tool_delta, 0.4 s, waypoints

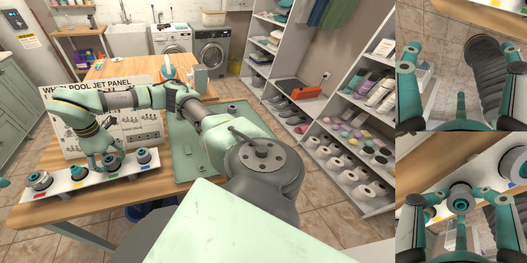R -308 461 312, 0 100 0, 72 0 -69, 44, tips 0 -30 146, 26 14 146, -26 15 146. L -439 296 76, 0 100 0, 51 0 86, 142, tips 0 82 147, 71 -41 147, -71 -41 147. Base. Head -59 45. Camera 557, 0 71 71, 100 0 0

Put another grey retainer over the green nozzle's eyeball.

R501499503500500617485t500513496i484490493m515490494 L500500500500500500500 B500500500
